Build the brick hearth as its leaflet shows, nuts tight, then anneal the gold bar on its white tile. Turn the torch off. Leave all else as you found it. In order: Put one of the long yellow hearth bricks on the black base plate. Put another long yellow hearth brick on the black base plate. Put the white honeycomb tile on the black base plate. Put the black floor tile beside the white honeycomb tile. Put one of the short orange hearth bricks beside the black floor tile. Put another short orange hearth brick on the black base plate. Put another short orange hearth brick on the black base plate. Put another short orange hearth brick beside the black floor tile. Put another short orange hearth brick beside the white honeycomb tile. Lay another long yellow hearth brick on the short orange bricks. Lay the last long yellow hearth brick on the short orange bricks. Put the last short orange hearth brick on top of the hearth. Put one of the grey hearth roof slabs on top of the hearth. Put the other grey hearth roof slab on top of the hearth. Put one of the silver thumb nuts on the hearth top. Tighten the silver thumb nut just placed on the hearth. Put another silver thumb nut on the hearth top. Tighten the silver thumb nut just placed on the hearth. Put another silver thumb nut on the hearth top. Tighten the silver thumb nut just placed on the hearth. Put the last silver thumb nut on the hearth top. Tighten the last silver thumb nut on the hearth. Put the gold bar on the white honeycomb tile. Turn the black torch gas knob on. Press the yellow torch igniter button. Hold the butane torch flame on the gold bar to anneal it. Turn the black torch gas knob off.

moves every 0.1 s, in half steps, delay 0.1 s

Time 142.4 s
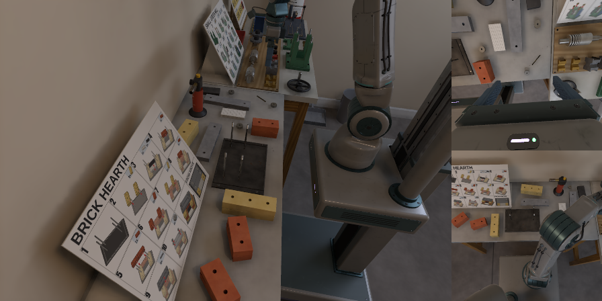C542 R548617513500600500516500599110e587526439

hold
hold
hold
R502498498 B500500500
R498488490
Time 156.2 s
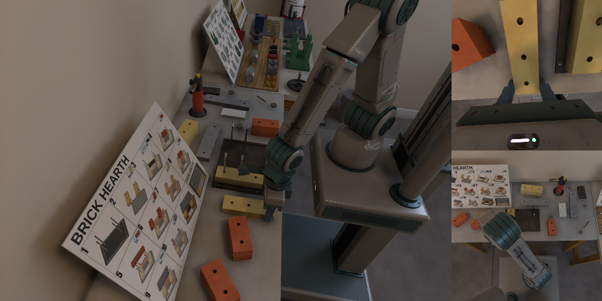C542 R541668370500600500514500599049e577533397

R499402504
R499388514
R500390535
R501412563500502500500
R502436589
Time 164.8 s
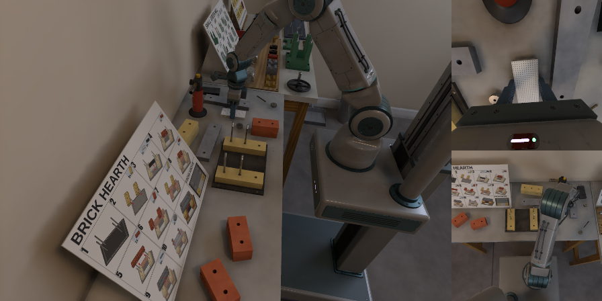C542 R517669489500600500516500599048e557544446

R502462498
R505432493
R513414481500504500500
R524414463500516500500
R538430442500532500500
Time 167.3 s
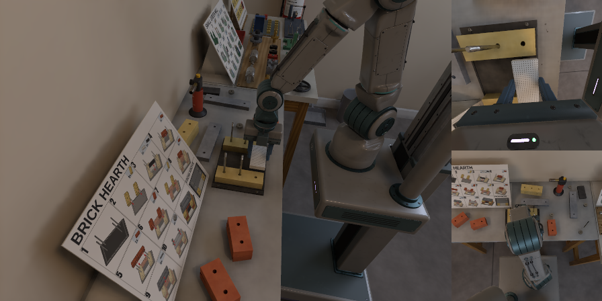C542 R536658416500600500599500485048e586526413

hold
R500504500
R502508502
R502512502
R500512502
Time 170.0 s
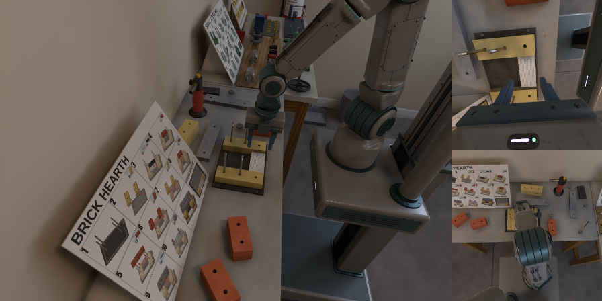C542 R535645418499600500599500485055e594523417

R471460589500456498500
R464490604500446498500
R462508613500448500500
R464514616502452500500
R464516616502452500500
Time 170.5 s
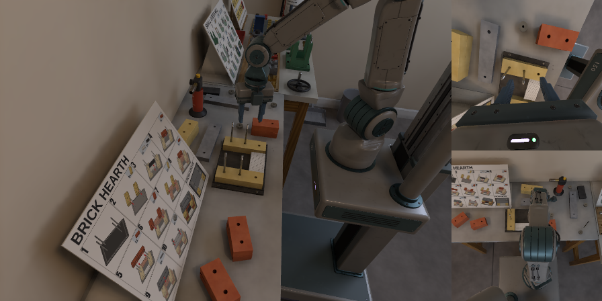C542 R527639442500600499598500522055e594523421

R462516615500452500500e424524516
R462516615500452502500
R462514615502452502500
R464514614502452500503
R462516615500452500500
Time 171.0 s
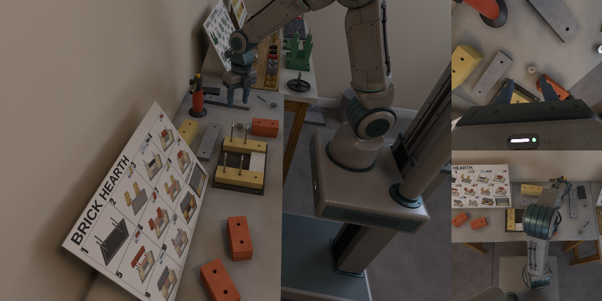C542 R518643471500600500581500559055e575530427

R462516615500454502500
R464514614500454502500
R464514614500452500500
R462516615500452500500
R462516615502452502500
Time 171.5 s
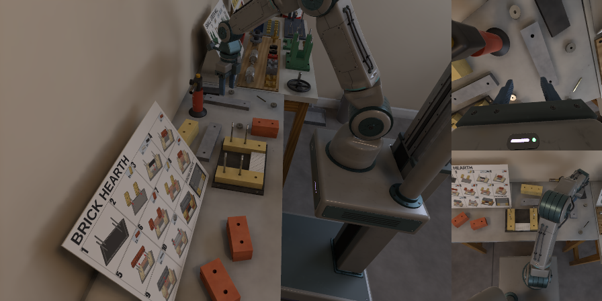C542 R508647499501600499550500587058e561540444

R465516608502446502500
R468520601500440502500
R468534593500454500500
R472548582500474500500
R481554554
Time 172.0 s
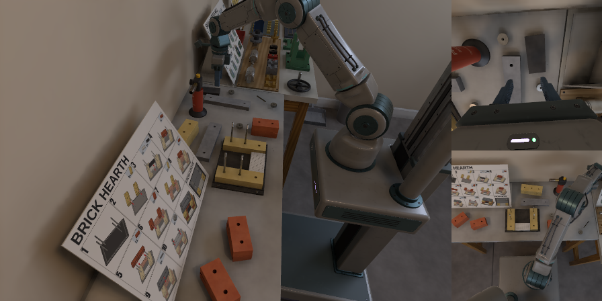C542 R499653525500600499510501599058e553555464

R491548526
R497528507
hold
hold
hold
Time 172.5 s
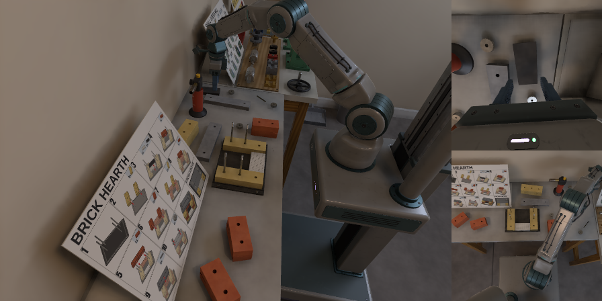C542 R498661531500600499508501600058e550565471

hold
R500500500
R500506500
R502516502
R502524502
R502528502
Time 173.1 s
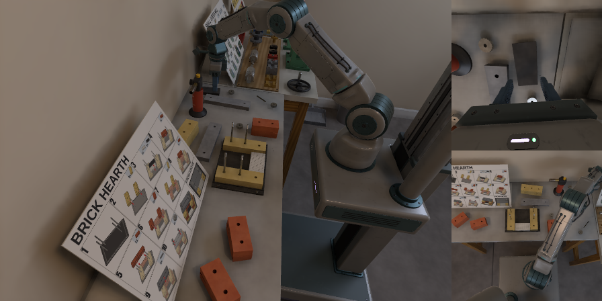C542 R498663531500600499508501600058e550565471

R500526502
R500526502
R500518500
hold
hold
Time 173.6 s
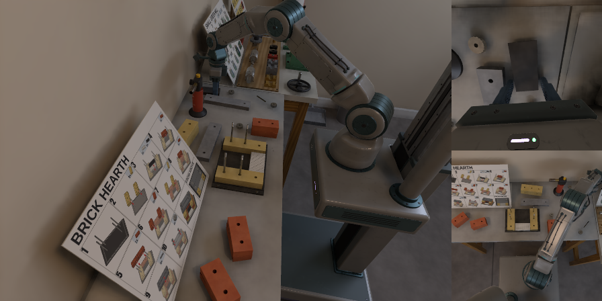C542 R498669531500600499508501600058e548568472

R500500500
R500500500500500500460
R500500500500500500460
R500500500500500500460
R500500500500500500490
R500500500500500500490
R500500500500500500490
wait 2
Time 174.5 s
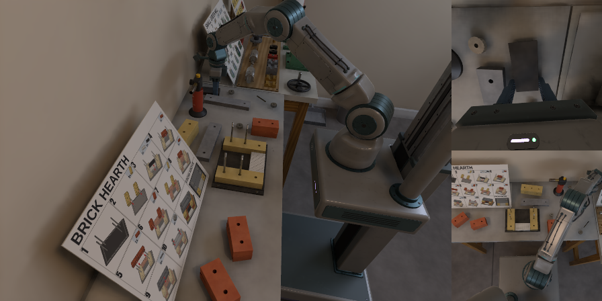C542 R498669531500600500508500600048e548568472

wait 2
R502482498
R504462491
R513440473
R528434450500494500500
R538440428500476500500
R545452413500456500500e546418441
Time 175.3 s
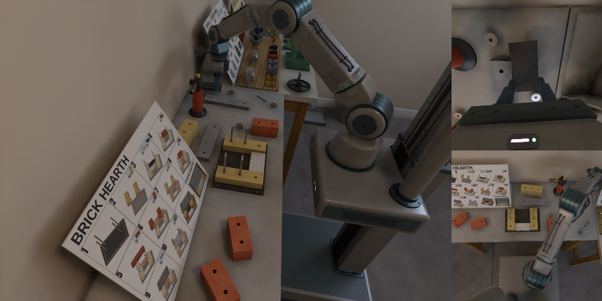C542 R501659526500600500507500600048e552559467

R550464404500452500500
R551468399500456500500
R550472397498460498500
R548472398498460498500
R545472398498460498500
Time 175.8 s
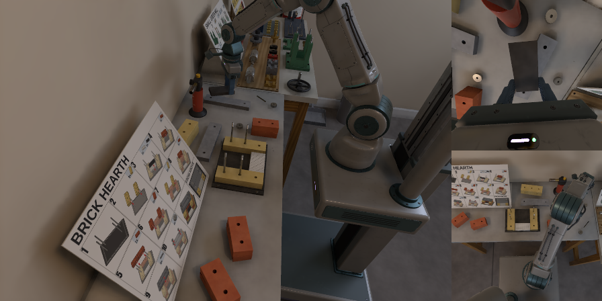C542 R513650503500600500471499596048e566540453

R540470395500458500500
R534468394500458500500
R527468393500456500500
R519468391498456498500
R513468390498454498500
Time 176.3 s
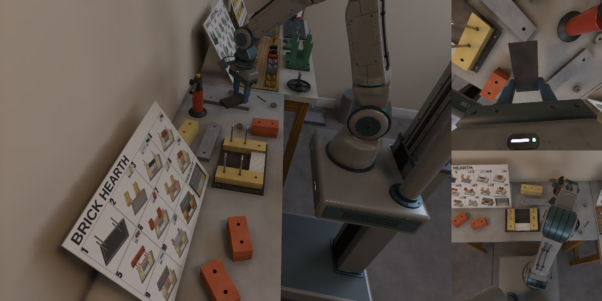C542 R522642477500600501438499579048e581528439

R504466389498454500500
R498466391500454500500
R492466390500454500500
R488470390498452500500
R487484395498446500500
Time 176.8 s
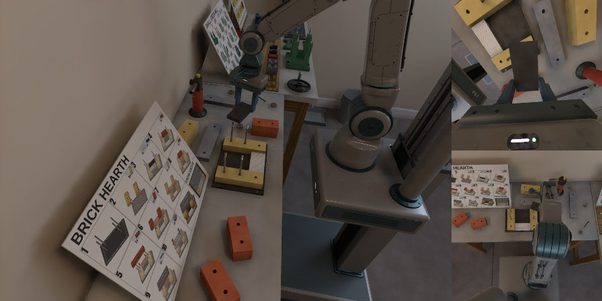C542 R524634449500600501412499548048e593524430

R488506401498446500500
R488546423500464498500
R492582447500484500500
R495602474
R498600490
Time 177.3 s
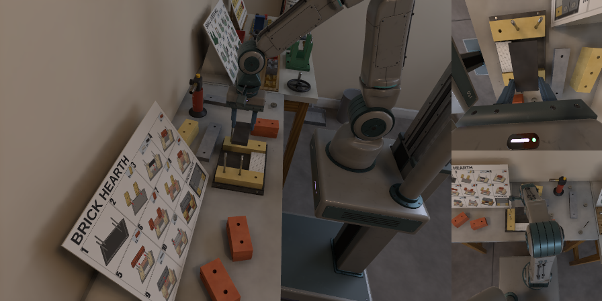C542 R521637428500600501401500516048e589525426

R500578500
R500556502
R500526502
hold
R502500500
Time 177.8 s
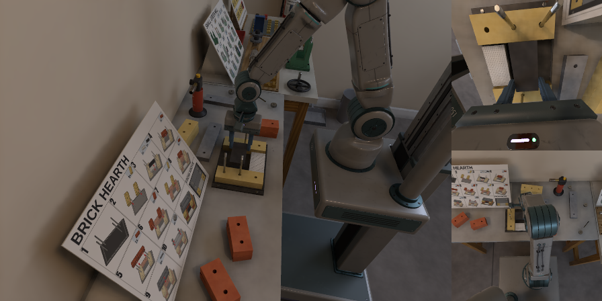C542 R521658426500600500401500515048e576529428

hold
R500500500
R500500500
R500502502
R500508502
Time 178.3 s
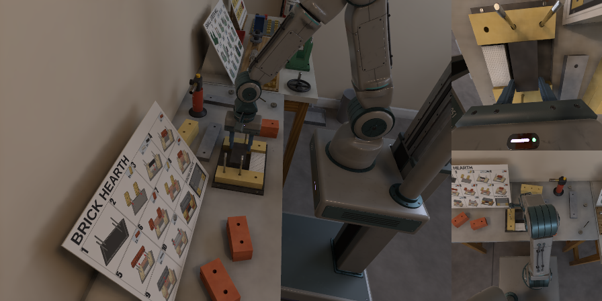C542 R521658426499600500401499515048e575529428

R500512500
R500514500
R500514500
R500518500
R500524500
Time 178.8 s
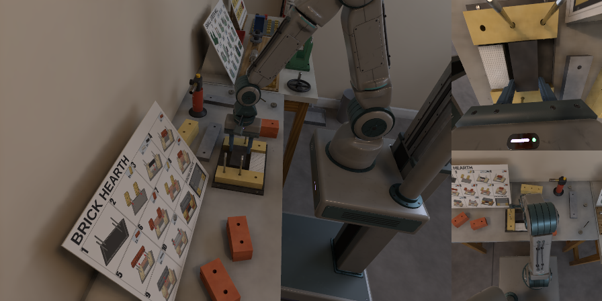C542 R521661426500600500401500515048e573531428

R500526500
R500520500
R500512500
hold
hold
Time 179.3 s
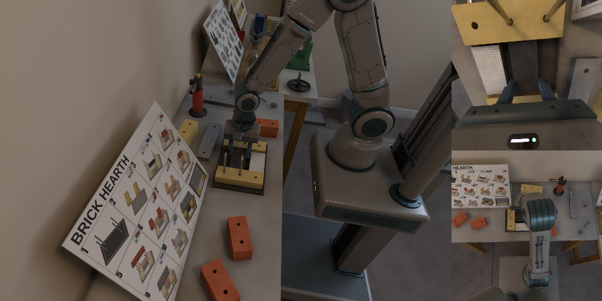C542 R521666426500600500401500515048e569533428

hold
R500500500500502500510
R500500500500502500506
hold
hold
hold
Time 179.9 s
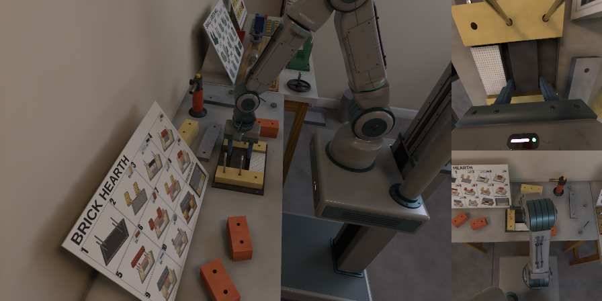C542 R521666426500600500401500516054e568533428

hold
R504482497
R508464488500498500503
R526456463500496500500
R545462437500494500504
R562474416500492500500
R566484407500492500503
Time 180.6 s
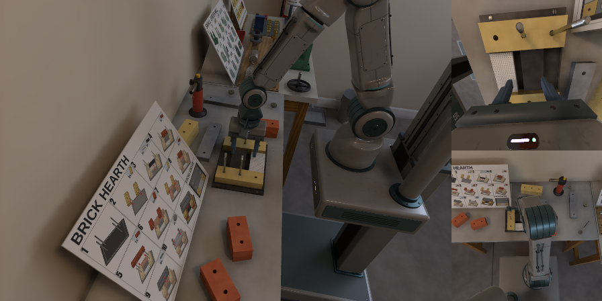C542 R526659419500600500401499514060e577529425

R568490402500490500500
R565490401500490500503
R556488396498490500500
R541488393498490498500
R518488387500488498500
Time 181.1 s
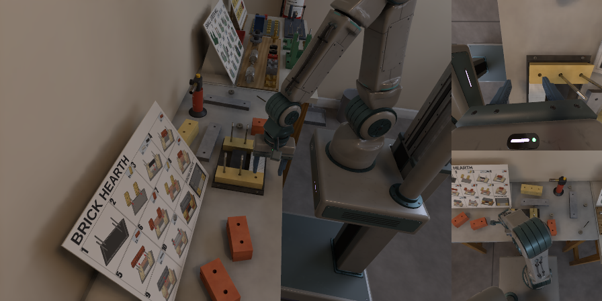C542 R542656395499600500400499506066e589525417

R495486385500488498500
R468486390500488500500
R445486398500488500500e451522456
R426488408500490500500e443528455
R417488413498490500500e440534458
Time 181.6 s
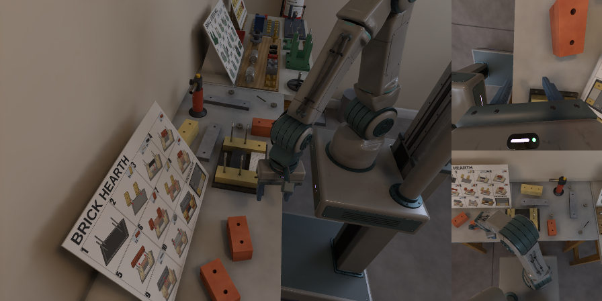C542 R540652367499600501400499496066e583528408

R417490422498488500500
R422492429498488500500
R441502444
R461512462
R481512483
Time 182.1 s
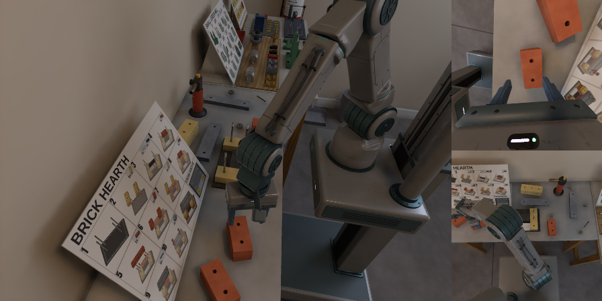C542 R521650348500600500401500487066e568537398

hold
hold
R500498500
hold
R500504500
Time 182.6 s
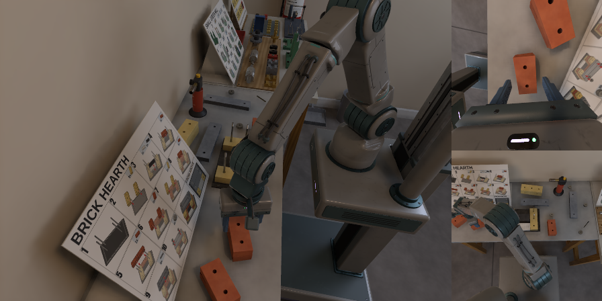C542 R518652346500600500401500487066e566539397

R502514500
R502524500
R502528498500498500500
R502528500
R502526500
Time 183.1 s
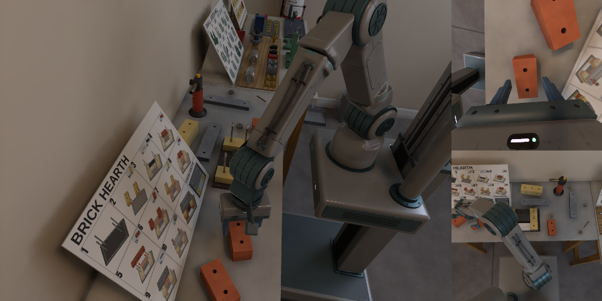C542 R519656345500600500401499486066e564540396

R500518502
R500508500
hold
R500500500
R500500500500500500460
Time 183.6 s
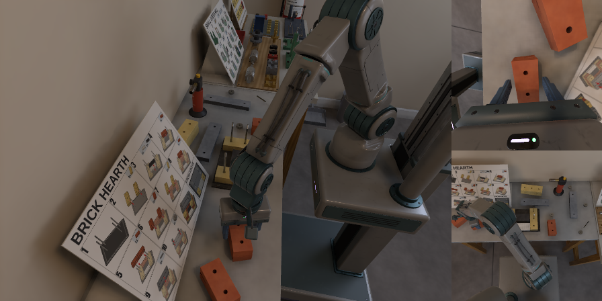C542 R519660345500600500401499486066e563542394

R500500502500500500460
R500500500500500500460
R500500500500500500490
R500500500500500500490
R500500500500500500490
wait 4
R500482500
R500460502
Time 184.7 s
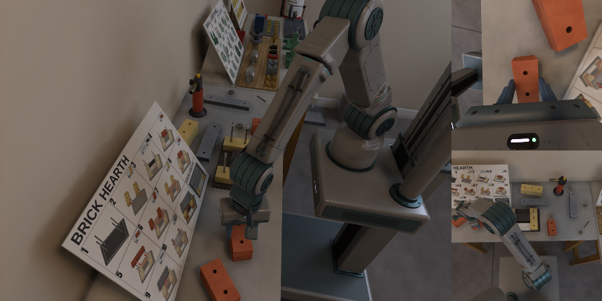C542 R519660345500600500401500486048e563542394

R498430511
R498412523500502500500
R494410546500504500500
R491422571500508500500
R487444594500512498500
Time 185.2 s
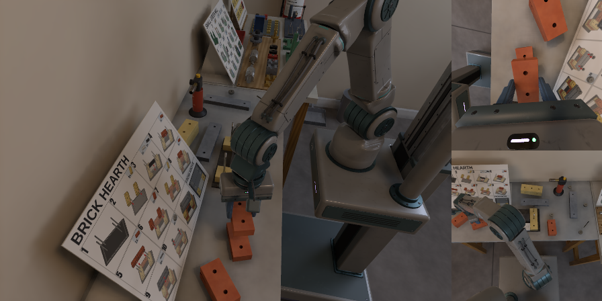C542 R518642352499600500401499488048e570535401

R485464606502514498500
R484478613502514500500
R486484612500512500500
R486484614500512500500
R484484615500514500500
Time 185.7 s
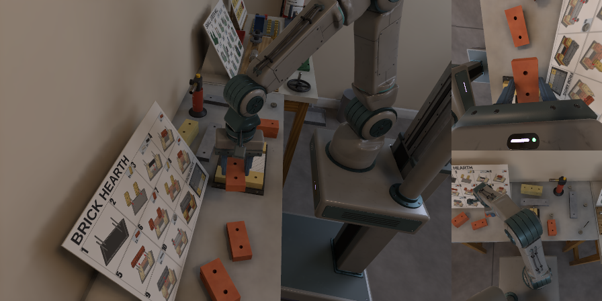C542 R514634378500600499400500499048e579528413

R484484613500514500500
R484486613500512500500
R484492613502514500500
R485504608502516500500
R487534594500512500500
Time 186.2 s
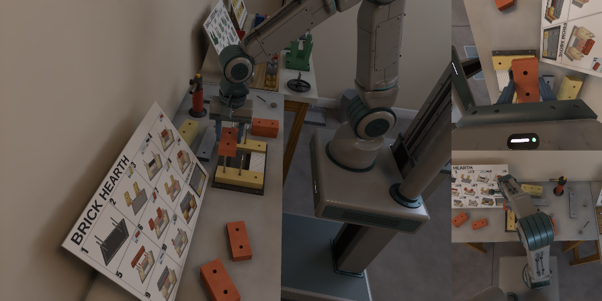C542 R509631407500600500401500511048e583526421

R490566577500506500500
R492588546
R498594521
R501578504
R502554502
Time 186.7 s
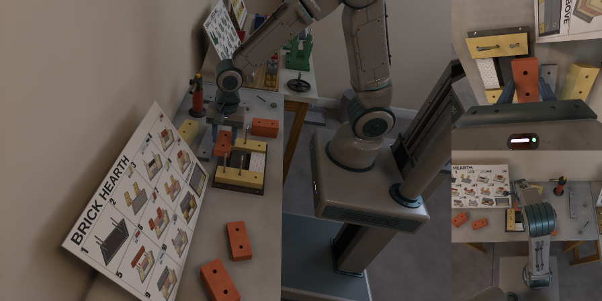C542 R507650420500600500401500515048e573530426

R500526500
hold
hold
hold
R500504498
R498510498
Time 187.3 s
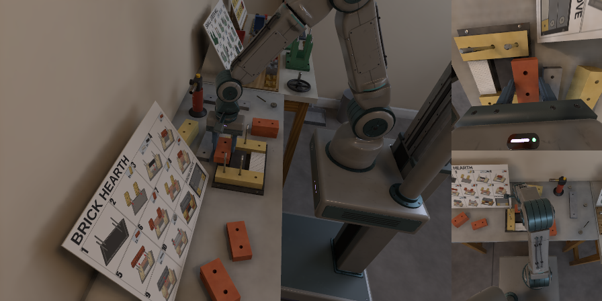C542 R507655420500600500401500515048e569533426

R500516498
R500518500
R500520500
R500518500
R500518500
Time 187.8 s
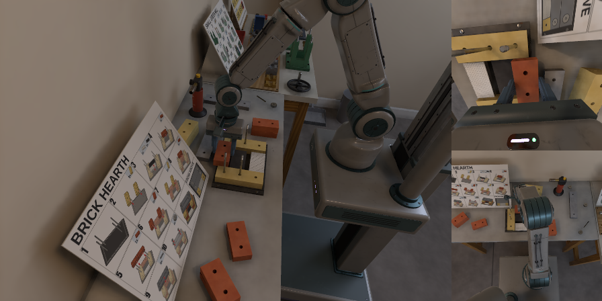C542 R507659420500600500401500515048e566534426

R502516500e488506492
R508510499e497502492
R514502497e507496495
R520498498
R520500498
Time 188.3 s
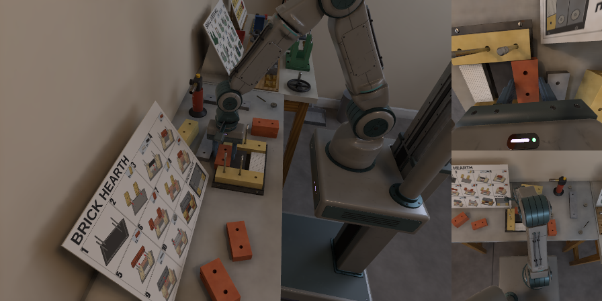C542 R508663420500600500401500515048e564535425

R514502497
R506504499
R500506500
R500506500
R500504500
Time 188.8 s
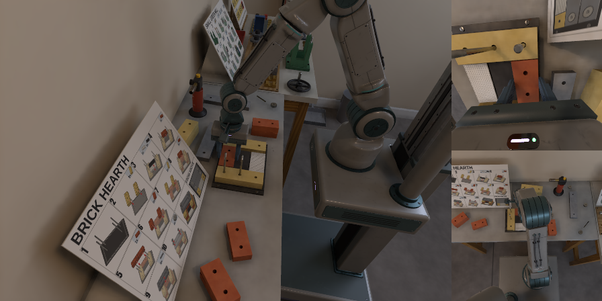C542 R511664420500600500401500515048e565535425

hold
hold
R500498500
hold
hold
hold
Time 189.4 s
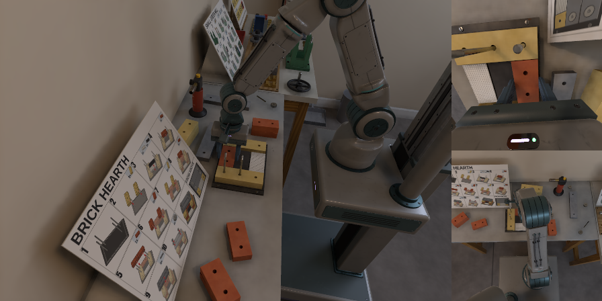C542 R511664420500600500401500515048e565535425

R500500500500500500511
hold
hold
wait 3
R500482500
R500460500
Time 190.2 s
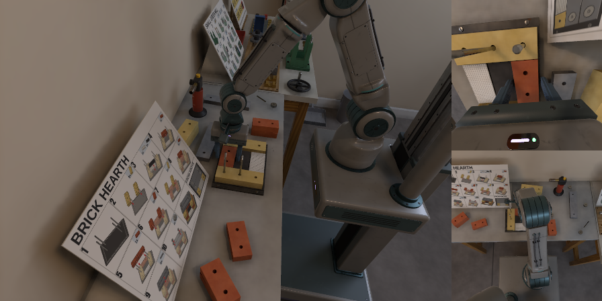C542 R511664420500600500401500515059e565535425

R500428500
R503406504
R513394516
R526400530500506500500
R535430538500530500500
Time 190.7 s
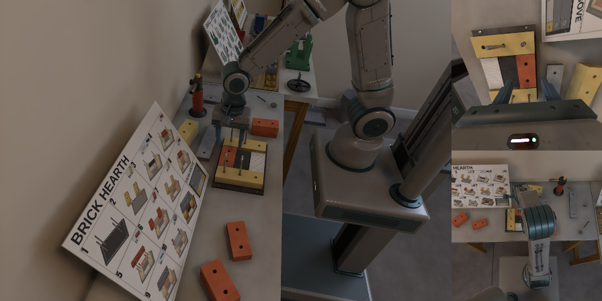C542 R512646421499600500401499515059e578528425

R539466546500558500503
R546496553500574498500
R554508563500578498504
R562516572500580500500
R563520576500580500506
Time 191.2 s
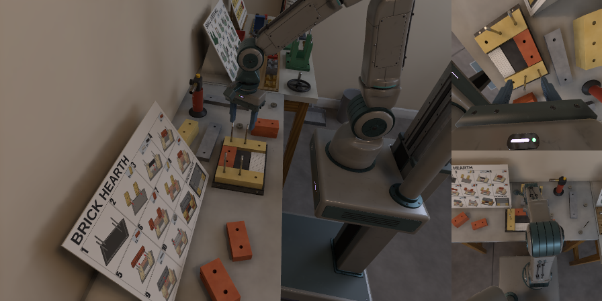C542 R522637433500600500419500558059e591524426

R565524576500580500500
R562524574500578500500
R557522565500578500500
R548520554500576500500
R543526549500564500500
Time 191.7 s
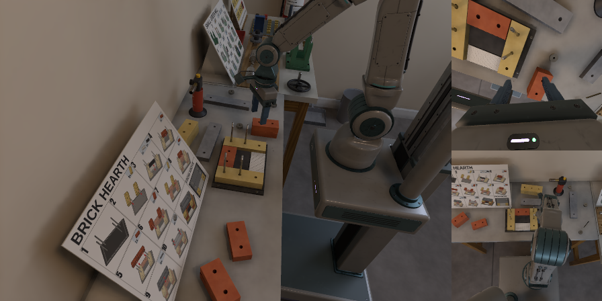C542 R538643452499600500475500597065e597523429

R542532549500546500500
R531538539500526498500
R519538525
R508526511
R505510503
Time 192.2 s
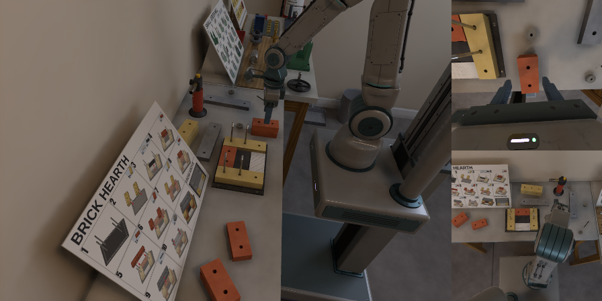C542 R546651462500600499510501599065e594524432

hold
hold
hold
R500512502
R500524502
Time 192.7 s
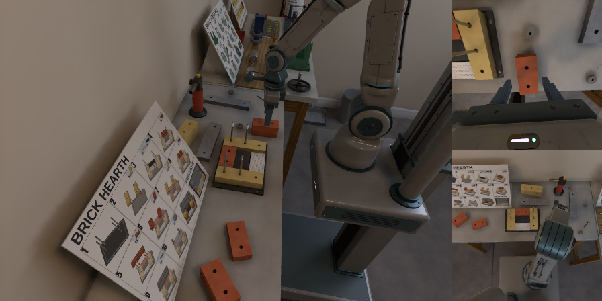C542 R547652462500600500510500599065e593524433

R500532502
R498530502
R500528502
R500526500
R500518500
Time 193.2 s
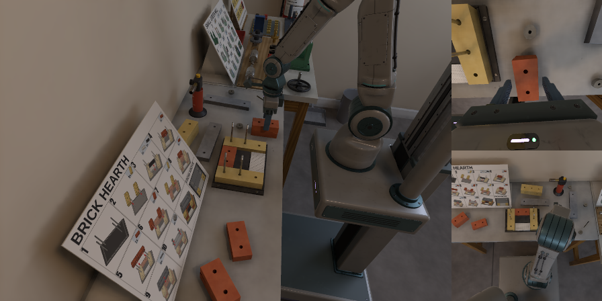C542 R547659463500600500510500600065e586526436

R500506500
hold
R502498500500500500460
R500500500500500500460
R500500500500500500460
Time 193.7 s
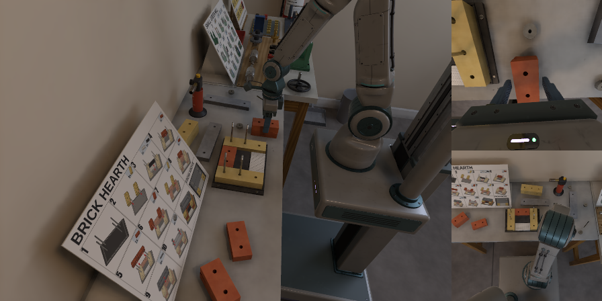C542 R547661463500600500510500600057e584527437

R500500500500500500490
R500500500500500500490
R500500500500500500490
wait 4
R499484492
R499466484500496500500
R501452473500478502500
R502450467500458500500
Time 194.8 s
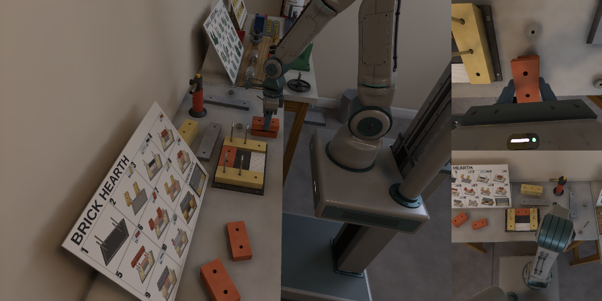C542 R547657461500600500508500600048e587526435

R500456467500450500500
R499462470500452500500
R502470475500462500500
R498474476500468500500
R490466469500460500500
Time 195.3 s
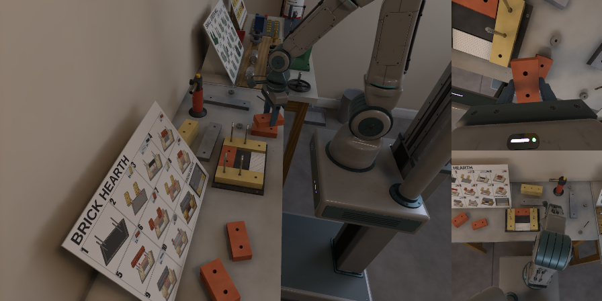C542 R547648454499600500473500596048e599522429

R478452459500446500500
R460440450500432500500
R440434448500426500500
R420434452500426500500
R409438458500430500500
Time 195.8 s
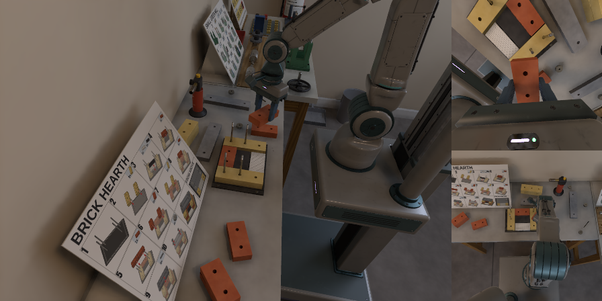C542 R538634442500600500426500567048e606521426

R408452464500428500500
R413470469500430500500
R424504471498446500500
R437536477498468500500
R461554487
